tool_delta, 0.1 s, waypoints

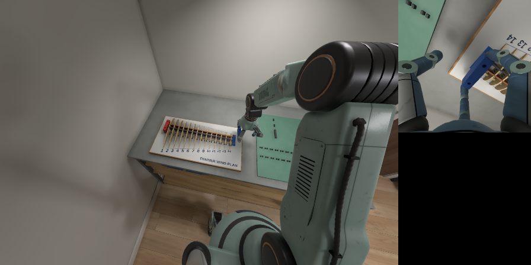R 260 644 408, 7 100 -1, -99 7 14, 88, tips 0 -51 147, 46 26 147, -46 26 147. Base. Camera 737, 0 84 54, 100 0 0

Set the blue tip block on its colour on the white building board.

R508517519500500506485t500500500i491497499m510498500 B500500500
